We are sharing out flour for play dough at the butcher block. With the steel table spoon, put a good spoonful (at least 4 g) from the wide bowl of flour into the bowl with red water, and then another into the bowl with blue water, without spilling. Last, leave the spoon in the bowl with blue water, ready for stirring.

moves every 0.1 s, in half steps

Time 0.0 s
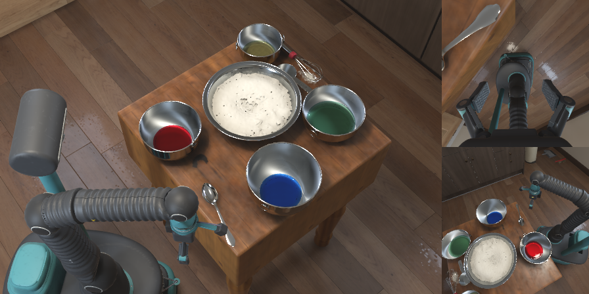C558 R470857393500600500487500401096e380833404

hold
R500494500
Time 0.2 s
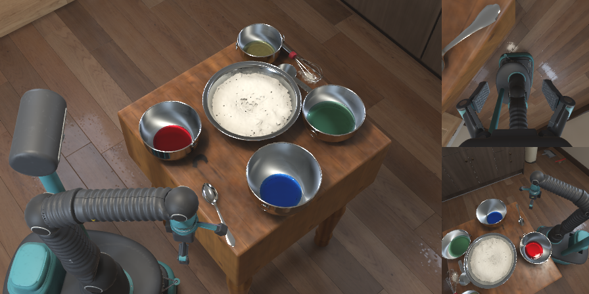C558 R470857393500600500488500401096e380833404

R500484500e500484500
R500468500e500466500
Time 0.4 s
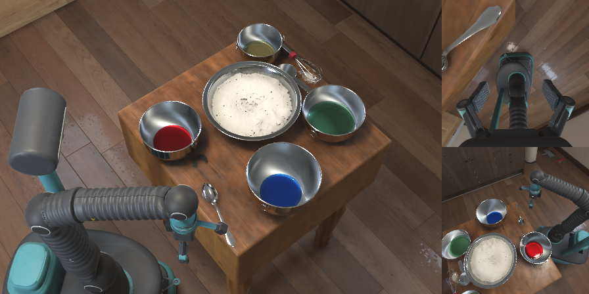C558 R470854393500600500488500401096e381832404

R500454500e500456500
R500446500e504456500
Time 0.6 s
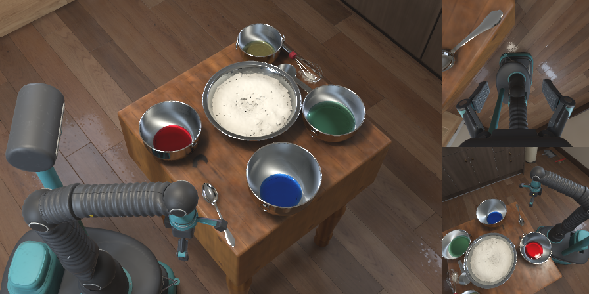C558 R470849393500600500488500401096e381828404

R500452500e502458499
R500458500e500458500
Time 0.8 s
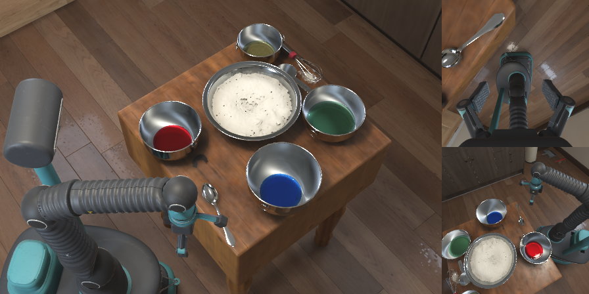C558 R470843393500600500488500401096e381823404

R500458500e500458500
R500458500e500458500
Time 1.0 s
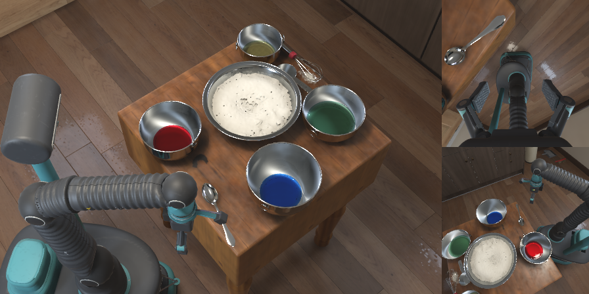C558 R470839393500600500488500401096e381818404

R500460500e500458500
R500462500e498458501
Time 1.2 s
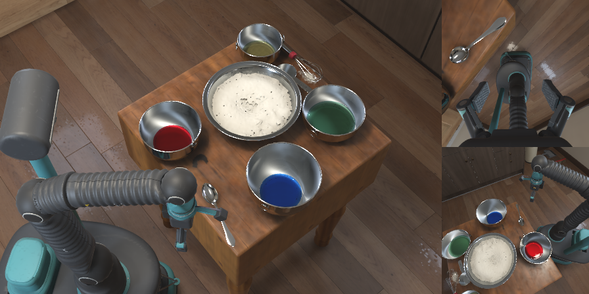C558 R470835393500600500488500401096e381814404

R500472500e494458501
R500486500
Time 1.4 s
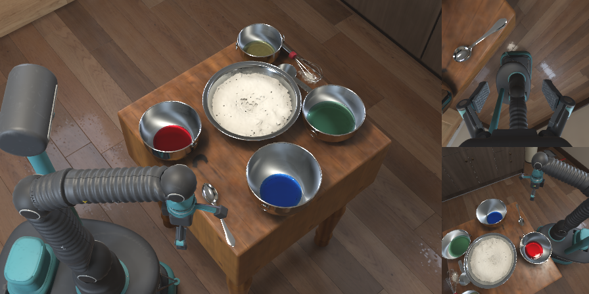C558 R470832393500600500488500401096e381809404

hold
hold
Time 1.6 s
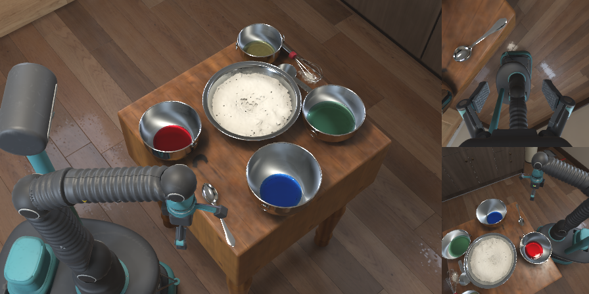C558 R470832393500600500488500401096e380808404

hold
hold
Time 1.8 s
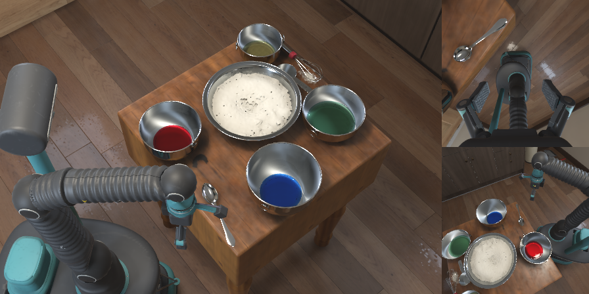C558 R470832393500600500488500401096e380809404

R511492508499488498460
R528484517501474497460
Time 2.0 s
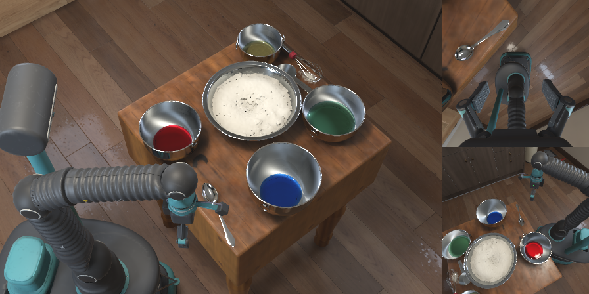C558 R471831394501600500494500400096e381808403

R549472530502456495460
R566460541501442493500
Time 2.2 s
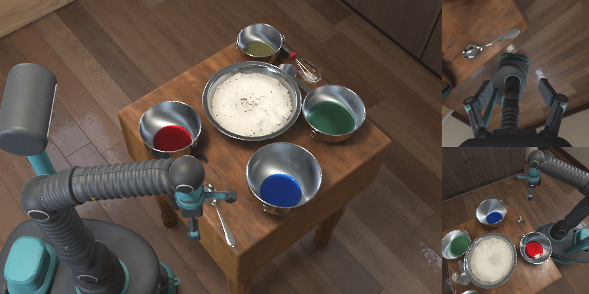C558 R477827398503600501512500401078e386808403

R575456548502434492460
R574458546502434492475
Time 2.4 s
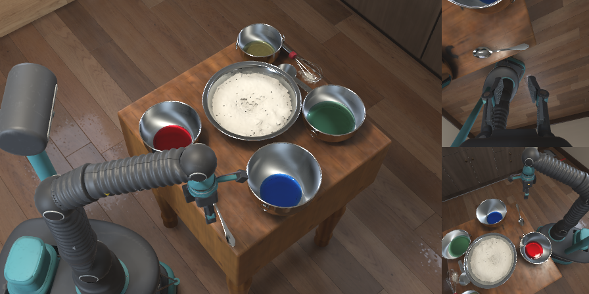C558 R485822403505600502536500407044e394808402

R556468535503448494500
R536480524503466494500
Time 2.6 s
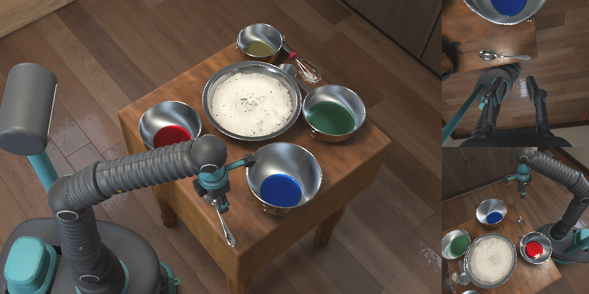C558 R491819407507600504552500415044e402808402

R517490511503484496500
hold
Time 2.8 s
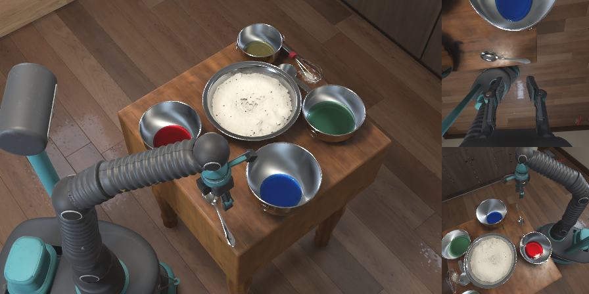C558 R492818408507600505556500417044e404808402

hold
R500498500500500500500
hold
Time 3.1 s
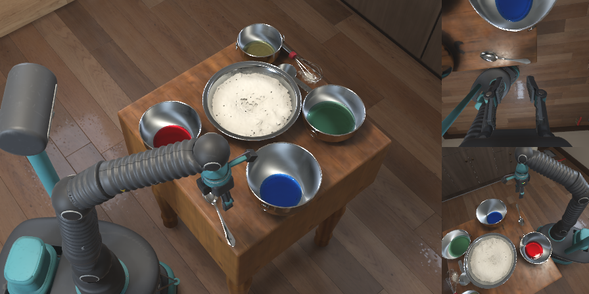C558 R492818408507600505556500417044e404808402

R500500500
R500502500500498500500
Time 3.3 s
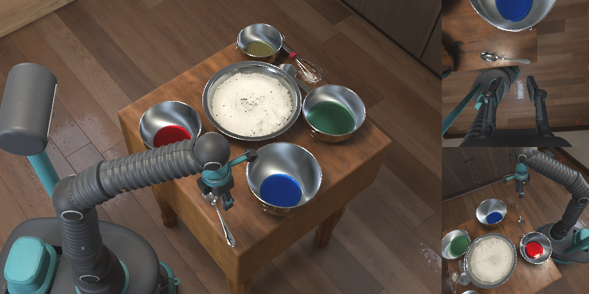C558 R492818408507600505556500417044e404808402

R501506502503490496500
R500514504505480493500
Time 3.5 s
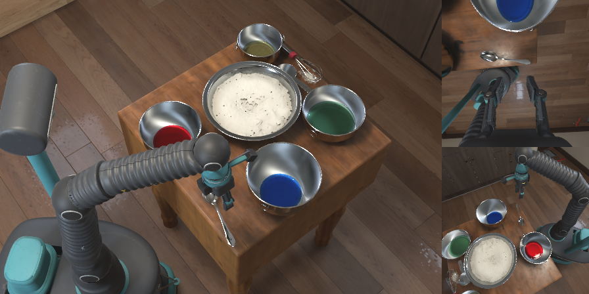C558 R493819408508600506558500419044e404808402

R499526507509462491500
R499538510514448488500
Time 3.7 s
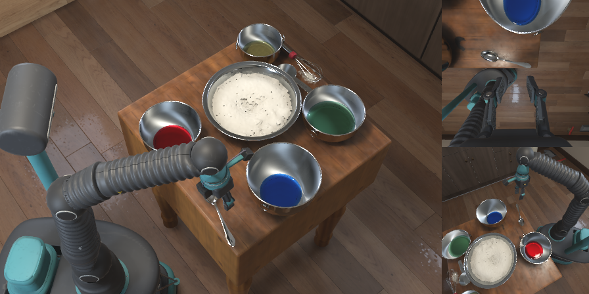C558 R492822409510599510569500427044e400808402

R500544512519440485500
R498546513522436486500
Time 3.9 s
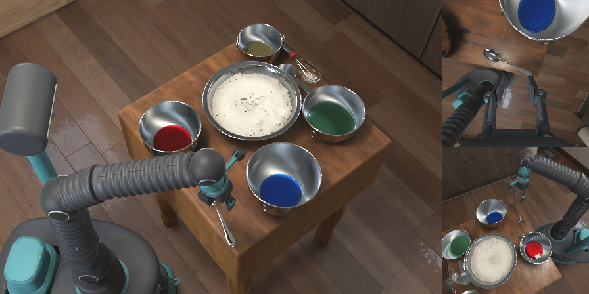C558 R492826410512597519583500444044e396808402

R501548513524436486500
R499546514526438490500
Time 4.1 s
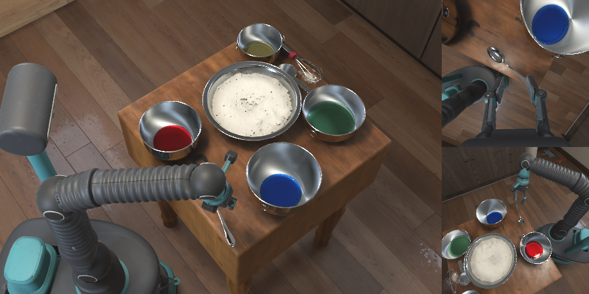C558 R492832412511594531594500466044e395808402

R497542515527436494500
R497542515529434498500
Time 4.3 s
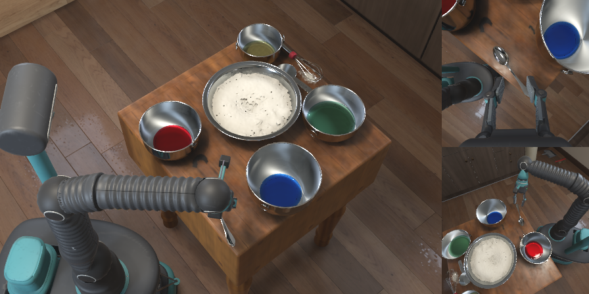C558 R492836413504591542599500489044e397808402

R497544515530434501500
R498546513530436504500
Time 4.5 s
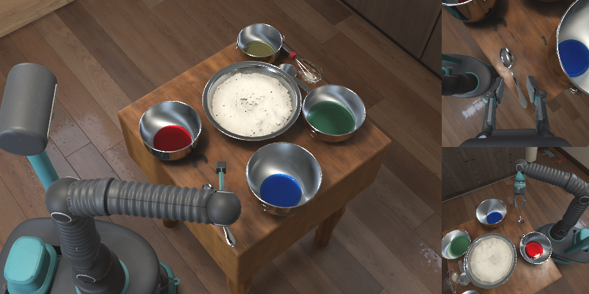C558 R492841415493585552599500514044e402808401

R497552511529452507500
R498556505527470508500
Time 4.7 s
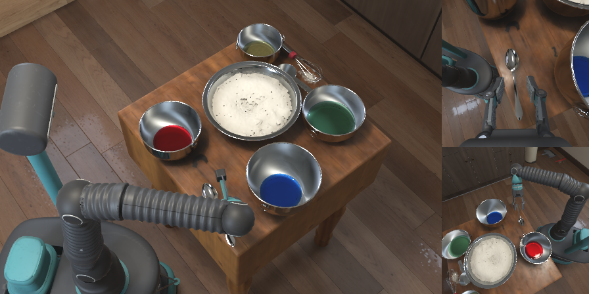C558 R491847416480579558595500533044e408809400

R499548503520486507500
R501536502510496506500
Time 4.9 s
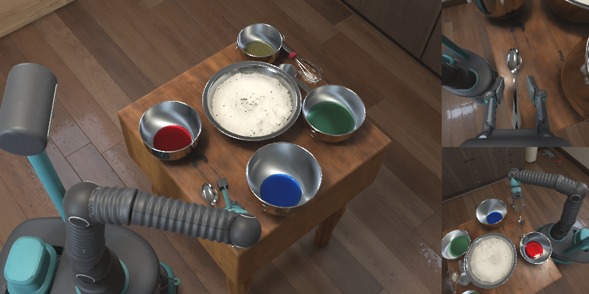C558 R491852416474573563592500538044e412809399

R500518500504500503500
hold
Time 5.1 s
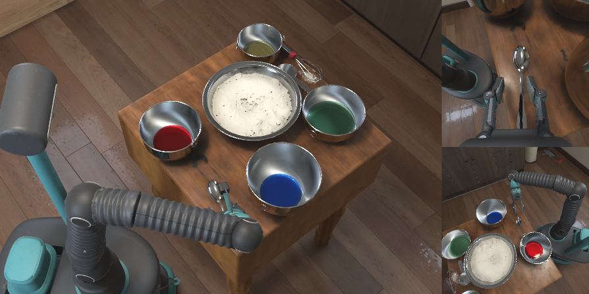C558 R491855417473572564592500539044e412810398

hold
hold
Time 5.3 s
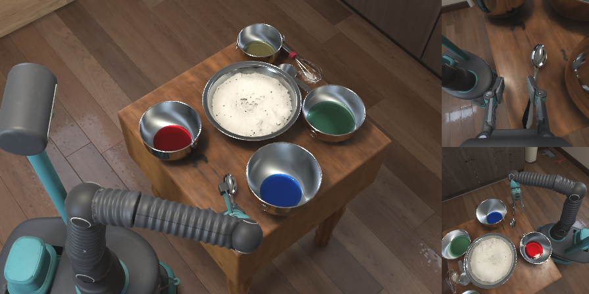C558 R491855417473572564592500539044e412809398

R515498506500506500500
R530498509500514500500
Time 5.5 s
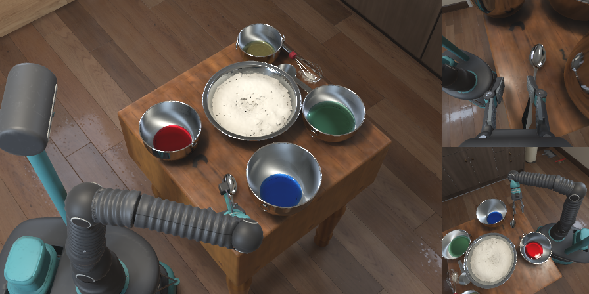C558 R493855417474572565593500537044e413810398

R534500508500516500500
R530498509500514500500
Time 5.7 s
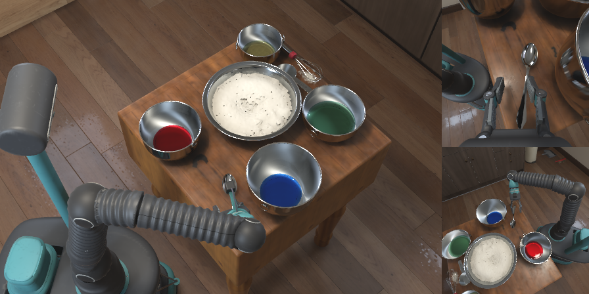C558 R496854418478572566595500531044e414810398

R519500505500510500500
R508500502
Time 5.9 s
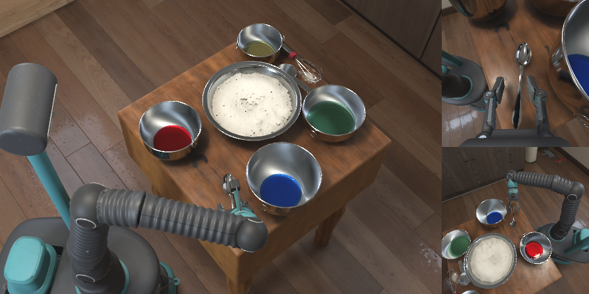C558 R499854419481572567596500528044e415810398

hold
hold
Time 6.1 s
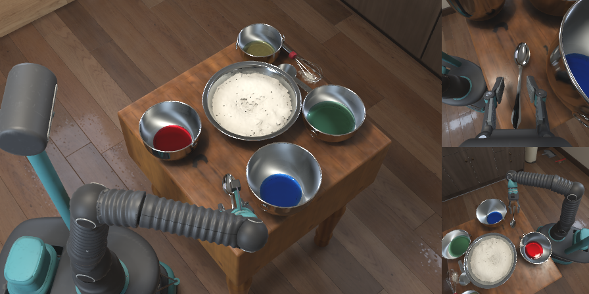C558 R499854419481572567596500527044e415810398

R501500502500504500500
R504502503502510499500
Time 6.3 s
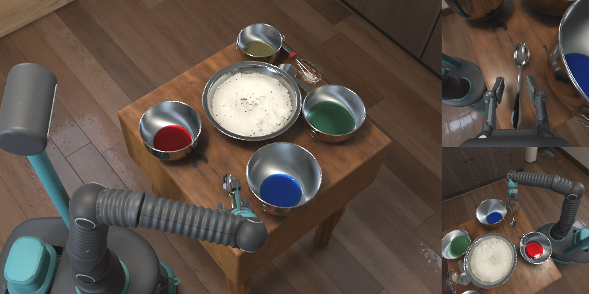C558 R499855419483572567597500525044e415810398

R508506502502520499500
R511512503502526499500
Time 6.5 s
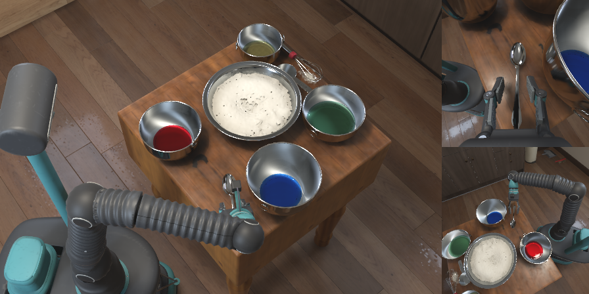C558 R500856419488571569599500517044e413810398

R506520503500518500500
R503524501500508500500
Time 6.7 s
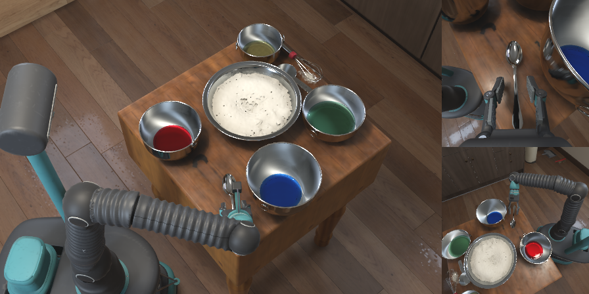C558 R501858420492571570599500512044e411809399

R502522499
R500514500
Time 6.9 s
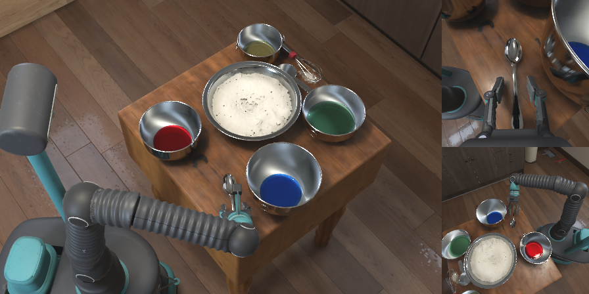C558 R501860420493571570599500511044e411809399

hold
R500502500
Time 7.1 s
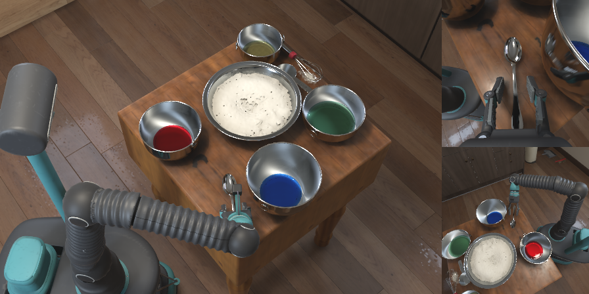C558 R501860420493571570599500511044e411809399

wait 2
R500500500500500500460
R500500500500500500460
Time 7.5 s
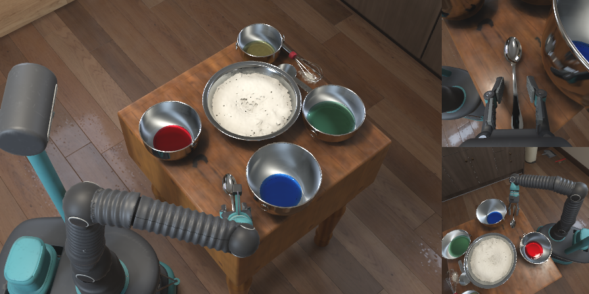C558 R501860420493571570599500511044e411809399

R500500500500500500460
hold
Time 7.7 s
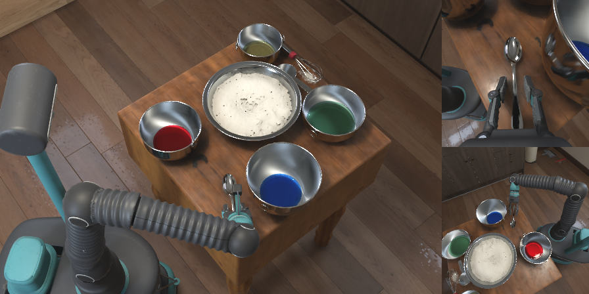C558 R501861420493571570599500511024e411809399

R500500500500500500467
hold
